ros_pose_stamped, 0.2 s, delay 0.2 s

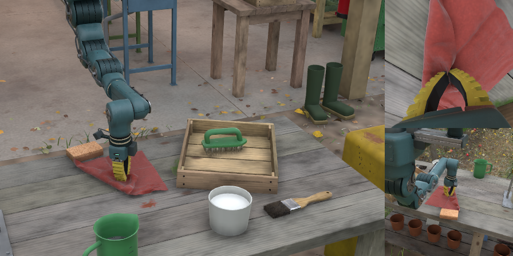R 41 528 12, -4 -6 -100, -60 -80 7, 2. Base. Camera 496 2033 983, -37 -81 -45, -91 41 2
pose: {position: {x: 0.0413, y: 0.5282, z: 0.0117}, orientation: {x: 0.948, y: -0.318, z: -0.010, w: 0.034}}
gripper: {position: 0.0022}
base: {forward: 0.0000, left: 0.0000, turn_left: 0.000}

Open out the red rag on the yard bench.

pose: {position: {x: 0.0445, y: 0.5318, z: 0.0274}, orientation: {x: 0.948, y: -0.318, z: -0.010, w: 0.034}}
gripper: {position: 0.0049}
